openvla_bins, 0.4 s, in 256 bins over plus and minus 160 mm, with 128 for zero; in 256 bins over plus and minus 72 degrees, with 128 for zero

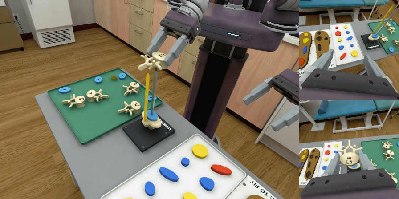R 28 -119 511, -58 82 -1, -70 -48 53, 54. L 292 32 491, -76 62 20, -28 -58 76, 94. Base. Camera 532, 6 -77 -63

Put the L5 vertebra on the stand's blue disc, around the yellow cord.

122 132 127 128 129 129 139 128 128 128 128 128 128 255 128 128 128
